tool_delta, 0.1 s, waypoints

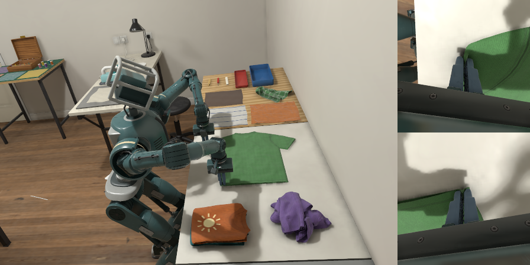R -23 936 1096, 1 100 1, -100 1 7, 4. L -92 936 1424, 0 100 -1, 100 0 -7, 4. Base. Camera 950, -7 51 86, 99 14 0

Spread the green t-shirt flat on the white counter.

R500508488499500499496 L499490485509500500496 B500500500
